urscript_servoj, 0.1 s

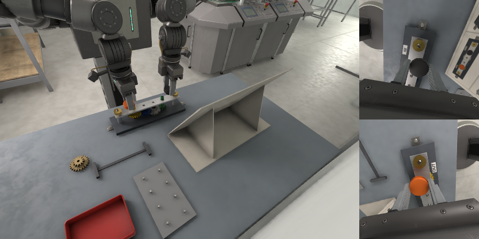R joints 114 14 -110 106 -68 18 92, 491 -91 961, 0 5 -100, -100 0 0, 40. L joints 115 13 -111 106 -66 19 93, 490 83 968, 0 -4 -100, 100 -1 0, 40. Torso joints 681. Base. Camera 1010 -214 1401, -57 40 -71, 52 85 6
servoj([1.9812, 0.2505, -1.9142, 1.8558, -1.1813, 0.3105, 1.6039]) # right
rq_move(161) # right
servoj([2.0140, 0.2220, -1.9367, 1.8458, -1.1546, 0.3401, 1.6175]) # left
rq_move(163) # left
set_torso([0.681])
set_base([0.000, 0.000, 0.0000])

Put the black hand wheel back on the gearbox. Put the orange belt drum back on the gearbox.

servoj([1.9596, 0.2727, -1.8918, 1.9054, -1.1149, 0.2734, 1.6532]) # right
rq_move(186) # right
servoj([1.9787, 0.2435, -1.8969, 1.8778, -1.1019, 0.3028, 1.6562]) # left
rq_move(188) # left
set_base([0.000, 0.000, -0.0002])
